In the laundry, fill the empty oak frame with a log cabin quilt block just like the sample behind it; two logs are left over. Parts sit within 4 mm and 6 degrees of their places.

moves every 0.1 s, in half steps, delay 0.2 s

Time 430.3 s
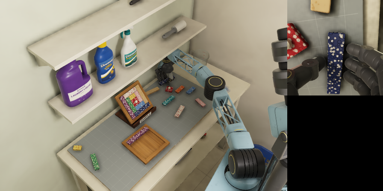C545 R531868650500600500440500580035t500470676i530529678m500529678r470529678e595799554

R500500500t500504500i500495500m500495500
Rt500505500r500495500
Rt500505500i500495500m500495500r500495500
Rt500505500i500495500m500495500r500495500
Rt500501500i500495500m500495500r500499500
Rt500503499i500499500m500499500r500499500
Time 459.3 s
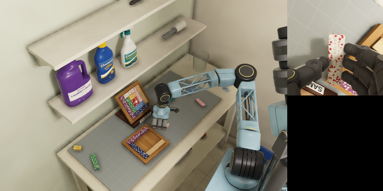C545 R513854531496600504469503405023t500477674i530523678m500524678r470524677e627773551

R451518444499552504500e434498504
R463516459499540504500e449502502
R480510477497522501500
R494504492497508501500
hold
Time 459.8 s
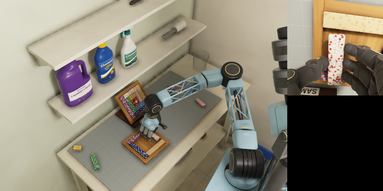C545 R501857517496600506431501427023t500477674i530523678m500524678r470524677e613771551

hold
hold
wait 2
R502500501
hold
hold
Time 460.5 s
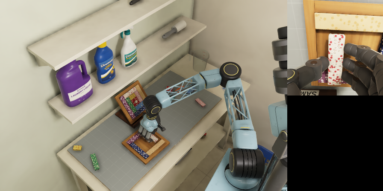C545 R501858516495600505429500430023t500477674i530523678m500524678r470524677e612771551

hold
R503504499499500497500
R503510499497500497500
R503514499
R503514499
R503510497
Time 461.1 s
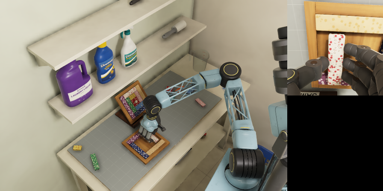C545 R501859516497600504429500430023t500477674i530523678m500524678r470524677e612772551

hold
R501504498495500496500
R500506500492500493500
R499516502e489518503
R500520500499500497500e492518504
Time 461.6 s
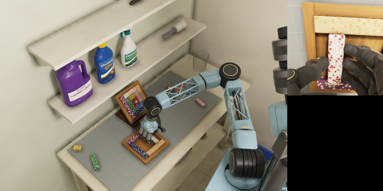C545 R502861516498600502429500430023t500477675i530523678m500524678r470524677e611773552

R500514500
hold
hold
hold
Rt500507498i500497499m500497499r500497499
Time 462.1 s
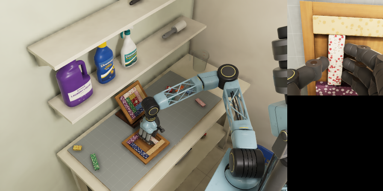C545 R501864516500600500429500430023t500477675i530523678m500524678r470524677e610776552

R501498498t500499500i500499500m500499500r500499500
Ri500501500m500501500r500501500
Rr500501500
Rt500500499i500501500m500501500r500502500
R502498501t500499500i500502500m500502500
R502494501506500496500m500502500r500502500
R503490503509500492500t500499500r500501500
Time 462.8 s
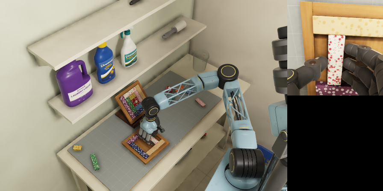C545 R501864516500600500429500430027t500474675i530525678m500525678r470525677e610776552

R511492510506500494500t500498500i500501500
R522498522503500497500t500497501i500501500m500501500e519498500
R526500525
R519500519
R511500512t500499500
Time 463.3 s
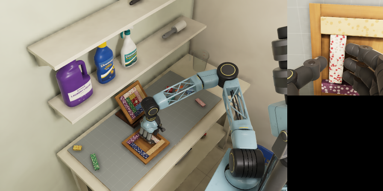C545 R504863519504600504429506430031t500473675i530527678m500527678r470527678e609772552

R504500506
hold
hold
R497498497
R494494494t500498500i500501500m500501500r500502501
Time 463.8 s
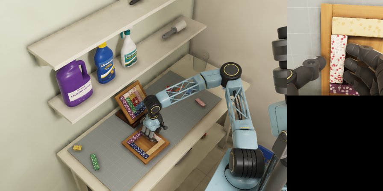C545 R507863521504600504429506430033t500471675i530528678m500528678r470527678e613772551

R494478494t500496500i500504500m500503500r500504500
R494464494e499482496
R478464489500502500500t500497500m500503500r500503500e484486497
R458474480499506502500i500501500e459492497
R429480467499510504500e430492494
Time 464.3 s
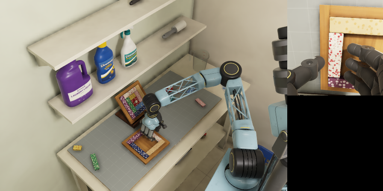C545 R505857520504600505429506430039t500468675i530531678m500530678r470531678e612769551

R407484456498512506500t500499500e410498492
R394492449499514508500e402504490
R394496449499514508500e403508488
R396498450501514509500e403504481
R394500449501514509500e404506478
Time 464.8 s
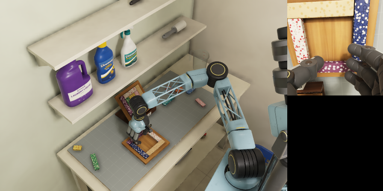C545 R483853509500600503422502438041t500467676i530532678m500532678r470531678e593768549

R395502447503512509500e400504470
R394502449504512508500e398500463
R394500449506514508500e400504459
R394500449504514508500e405508457
R396500450504514508500e406506451
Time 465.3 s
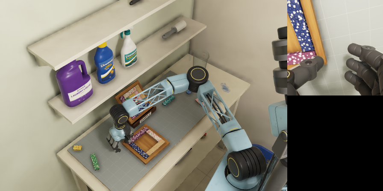C545 R452853494494600506414498450042t500466676i530532678m500532678r470531678e560770539

R396502450504514508500e410510448
R396514450502512507500e409516443
R403528454503512505500e413526443
R425532465501510504500e434528456
R449526477501506504500e457522469
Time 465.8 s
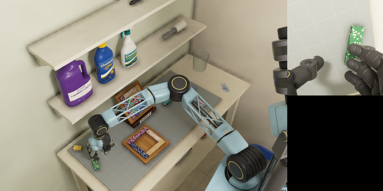C545 R424856481492599509408496461042t500466676i530532678m500532678r470531678e534774524

R475514492
hold
hold
hold
R504508499497500497500
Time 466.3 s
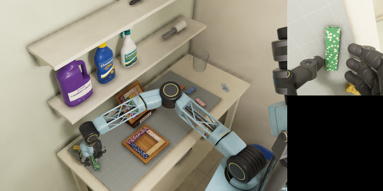C545 R417860478490599510407495463042t500466676i530532678m500532678r470531678e528777520

R508516496492500493500
R507520498490500491500
R504520499490500491500
R504520499492500491500
R502520501492500491500t500501500i500498500m500498500r500498500
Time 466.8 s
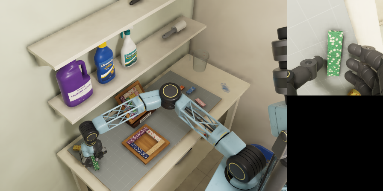C545 R418863477495600505407497463042t500466676i530532678m500532678r470531678e528779520

R500518500i500499500m500499500r500499500
R499516502t500506499i500496499m500497499r500497499e497518501
R500510500t500502500i500498500m500498500r500499500
Rt500503500i500497500m500498500r500498500
Rt500507498i500495499m500495499r500496499
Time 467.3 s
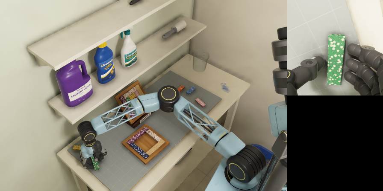C545 R419867477500600500407500463038t500469675i530530678m500530678r470530678e526784520

Rt500505499m500497500r500497500
Rt500506498i500495499m500496499r500496499
R504502501t500508498i500492499m500495499r500495499
R503500503t500511497i500491499m500493499r500493499
Rm500493499r500494499
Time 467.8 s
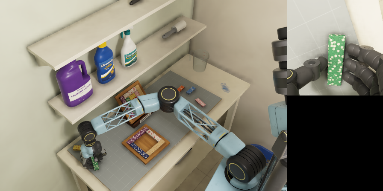C545 R419868477500600500407500464028t500474674i530527677m500526677r470526677e526785520

Rt500510497i500493499m500493499r500493499
R500500500t500510497i500492498
Rt500511497m500493498
hold
R500498500r500493498
R500486500
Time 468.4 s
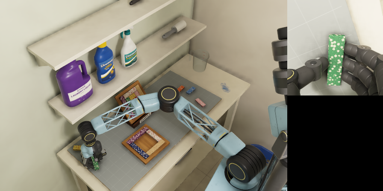C545 R419868477500600500407500464023t500476674i530524677m500523677r470523677e526784520

R504474501
R524474510
R548482522500502500500e541486534
R575486535501506498500t500512495m500493498e564484550
R593484543501514498500e578476557
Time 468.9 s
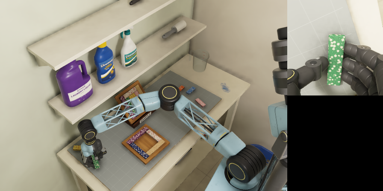C545 R422863479500600501407500464023t500476675i530523677m500523677r470523677e531781523

R599476544501530498500e584464552
R597468544501546496500e585458544
R593466543501552496500e583456537
R593468543501554496500e584458533
R595480543503556497500e585460529
